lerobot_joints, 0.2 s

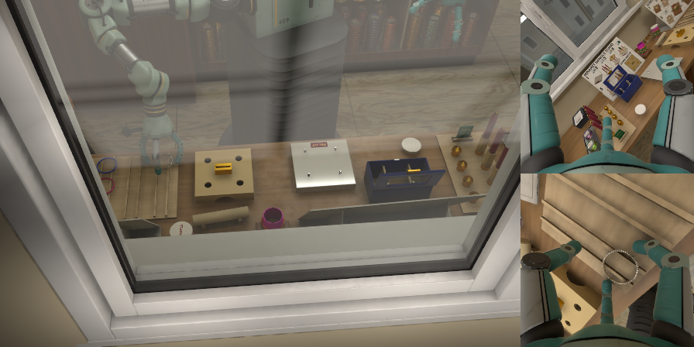R joints 64 106 -82 126 -135 64 39, 331 -549 34, 41 -18 -89, -82 36 -45, 83, tips 0 -50 147, 43 24 146, -43 24 146. L joints 15 70 19 126 131 -54 77, 433 275 350, 60 -79 -7, -79 -59 -15, 142, tips 0 82 147, 71 -41 147, -71 -41 147. Torso joints 253. Base. Camera 1416 -694 1294, -57 24 -78, 41 91 -2
{"right_j1.pos": 63.8, "right_j2.pos": 106.1, "right_j3.pos": -82.2, "right_j4.pos": 126.5, "right_j5.pos": -135.3, "right_j6.pos": 63.7, "right_j7.pos": 38.8, "right_grip.pos": 58, "right_thumb_x.pos": 0.0, "right_thumb_y.pos": -49.8, "right_thumb_z.pos": 146.5, "right_index_x.pos": 43.2, "right_index_y.pos": 24.0, "right_index_z.pos": 146.4, "right_middle_x.pos": -43.0, "right_middle_y.pos": 24.1, "right_middle_z.pos": 146.4, "left_j1.pos": 14.8, "left_j2.pos": 69.7, "left_j3.pos": 18.9, "left_j4.pos": 125.5, "left_j5.pos": 130.8, "left_j6.pos": -53.5, "left_j7.pos": 76.9, "left_grip.pos": 100, "left_thumb_x.pos": 0.0, "left_thumb_y.pos": 82.0, "left_thumb_z.pos": 146.6, "left_index_x.pos": 71.1, "left_index_y.pos": -41.1, "left_index_z.pos": 146.5, "left_middle_x.pos": -71.1, "left_middle_y.pos": -41.0, "left_middle_z.pos": 146.5, "t1.pos": 253.2, "forward.pos": 0.0, "left.pos": 0.0, "turn_left.pos": 0.0}

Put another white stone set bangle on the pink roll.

{"right_j1.pos": 63.8, "right_j2.pos": 105.9, "right_j3.pos": -82.6, "right_j4.pos": 126.4, "right_j5.pos": -135.7, "right_j6.pos": 63.3, "right_j7.pos": 39.3, "right_grip.pos": 51, "right_thumb_x.pos": 0.0, "right_thumb_y.pos": -44.8, "right_thumb_z.pos": 146.5, "right_index_x.pos": 38.4, "right_index_y.pos": 22.2, "right_index_z.pos": 146.3, "right_middle_x.pos": -38.0, "right_middle_y.pos": 22.1, "right_middle_z.pos": 146.4, "left_j1.pos": 14.9, "left_j2.pos": 69.7, "left_j3.pos": 18.7, "left_j4.pos": 125.5, "left_j5.pos": 130.8, "left_j6.pos": -53.5, "left_j7.pos": 76.9, "left_grip.pos": 100, "left_thumb_x.pos": 0.0, "left_thumb_y.pos": 82.0, "left_thumb_z.pos": 146.6, "left_index_x.pos": 71.1, "left_index_y.pos": -41.1, "left_index_z.pos": 146.5, "left_middle_x.pos": -71.1, "left_middle_y.pos": -41.0, "left_middle_z.pos": 146.5, "t1.pos": 253.1, "forward.pos": -0.1, "left.pos": 0.1, "turn_left.pos": 0.0}
